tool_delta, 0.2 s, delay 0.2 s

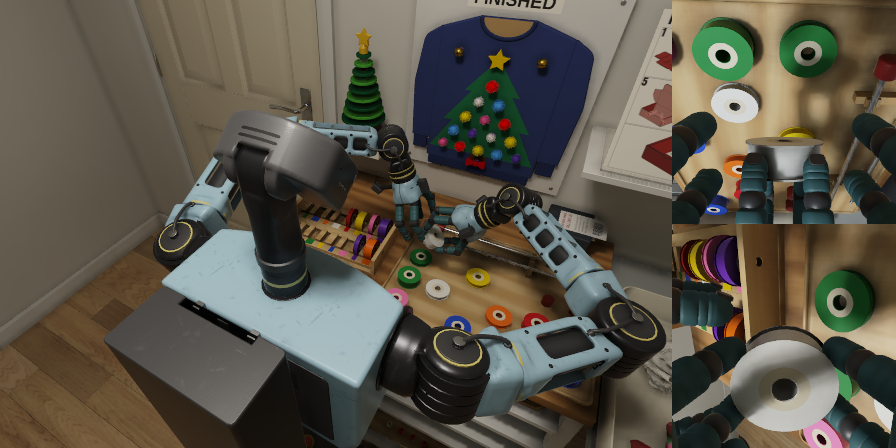R 213 676 708, -61 71 34, 62 70 -35, 41, tips 19 -28 130, 19 29 131, -19 29 130, -19 -29 131. L 178 655 726, 34 92 -19, 48 0 88, 73, tips 19 45 131, 19 -45 131, -19 -45 131, -19 45 131. Base. Camera 802, -3 66 75, 100 4 0

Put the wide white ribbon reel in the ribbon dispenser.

R499498502502500499486t500512497i500481495m500481495r500519495 L500500500500500500501t500500500i500500500m500500500r500500500 B500500500
